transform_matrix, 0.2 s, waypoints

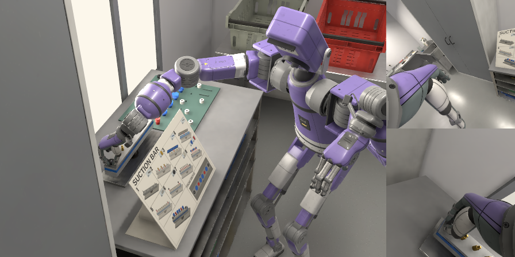R 704 -352 887, 2 0 -100, 66 -75 1, 11, tips 18 34 123, 23 57 124, 6 65 125, -10 43 56. L 434 388 1221, 0 0 -100, -100 0 0, 96, tips 15 12 123, 21 -106 124, 4 -106 125, -13 -107 122. Base. Camera 1219 835 2033, -48 -63 -62, -79 61 0
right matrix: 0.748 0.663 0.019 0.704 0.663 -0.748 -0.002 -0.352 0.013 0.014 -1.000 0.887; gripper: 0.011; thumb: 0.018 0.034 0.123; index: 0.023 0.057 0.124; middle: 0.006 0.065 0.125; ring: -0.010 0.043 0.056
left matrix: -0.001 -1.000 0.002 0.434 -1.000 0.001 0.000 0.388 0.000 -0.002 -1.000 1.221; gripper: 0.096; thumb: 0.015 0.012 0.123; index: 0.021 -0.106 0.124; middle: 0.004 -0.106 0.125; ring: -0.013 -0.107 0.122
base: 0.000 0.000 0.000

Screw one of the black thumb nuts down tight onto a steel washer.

right matrix: 0.749 0.663 0.017 0.703 0.663 -0.749 -0.003 -0.352 0.011 0.013 -1.000 0.887; gripper: 0.000; thumb: 0.022 0.055 0.115; index: 0.021 0.049 0.121; middle: 0.005 0.048 0.118
left matrix: 0.000 -1.000 0.000 0.434 -1.000 0.000 0.000 0.388 0.000 0.000 -1.000 1.221
